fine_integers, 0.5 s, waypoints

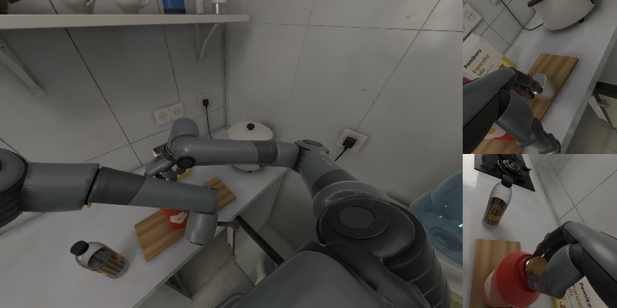R 510 -14 248, -1 -1 -100, 47 88 -1, 29, tips 17 24 123, 25 68 125, 6 70 125, -14 62 121. L 395 -114 93, 0 0 -100, -94 33 0, 83, tips 17 3 124, 28 -96 125, 6 -96 125, -17 -97 121. Base. Camera 122 -43 679, 64 -38 -67, -51 -86 0
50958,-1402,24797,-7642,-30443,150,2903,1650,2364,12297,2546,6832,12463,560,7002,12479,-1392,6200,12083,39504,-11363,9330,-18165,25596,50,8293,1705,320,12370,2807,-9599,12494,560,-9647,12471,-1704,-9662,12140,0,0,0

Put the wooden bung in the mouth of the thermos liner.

50953,-1419,24923,-7650,-30446,184,1367,2147,6154,10815,2346,4532,11664,560,5508,11994,-1419,6193,12086,39441,-11337,9218,-18163,25592,50,8279,1719,294,12366,2780,-9557,12480,560,-9648,12455,-1745,-9602,12136,-1,-1,0
